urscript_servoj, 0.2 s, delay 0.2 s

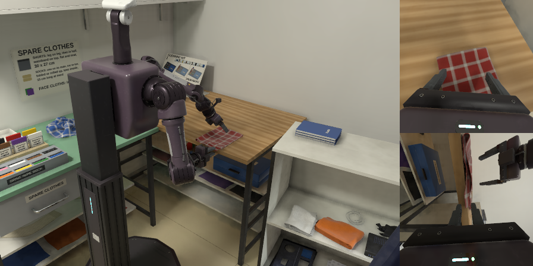R joints -6 18 -50 84 53 3 -68, 507 -125 801, 100 -4 -9, 9 0 100, 22. L joints 87 0 -124 59 -32 -12 -46, 684 -53 860, 58 -21 -79, -34 -94 0, 94. Torso joints 751. Base. Camera -770 -1034 1661, 71 55 -43, 62 -78 2
servoj([-0.0990, 0.3102, -0.8728, 1.4710, 0.9182, 0.0598, -1.1789]) # right
rq_move(204) # right
servoj([1.5268, -0.0001, -2.1596, 1.0214, -0.5529, -0.2170, -0.8056]) # left
rq_move(36) # left
set_torso([0.751])
set_base([0.000, 0.000, 0.0000])

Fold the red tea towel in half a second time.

servoj([-0.0903, 0.3081, -0.8690, 1.4641, 0.9113, 0.0560, -1.1765]) # right
servoj([1.5268, 0.0002, -2.1601, 1.0212, -0.5520, -0.2162, -0.8048]) # left
set_base([0.000, 0.000, 0.0001])
